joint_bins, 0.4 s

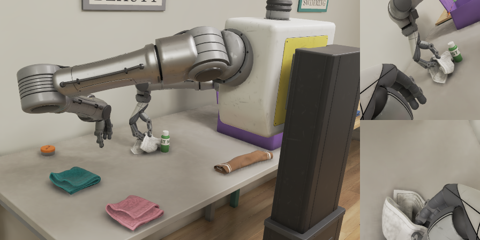R joints 58 22 -58 61 63 -81 3, 687 -132 60, -46 -35 -82, 59 57 -57, 5, tips 18 46 130, 24 63 133, 6 70 134, -11 70 132. L joints 53 59 -80 108 57 -20 18, 619 140 122, 5 -21 -98, -57 80 -20, 38, tips 14 -23 134, 25 -78 135, 7 -78 135, -12 -78 131. Torso joints 826. Base. Camera -529 952 667, 66 -69 -31, -71 -70 7

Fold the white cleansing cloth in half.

131 125 127 121 129 127 126 0 128 130 128 128 126 128 128 125 128 128 125 128 128 128 128 128 128 128 128 95 128 128 128 128 128 128 128 128 128 128 128 128 128 128 128 128
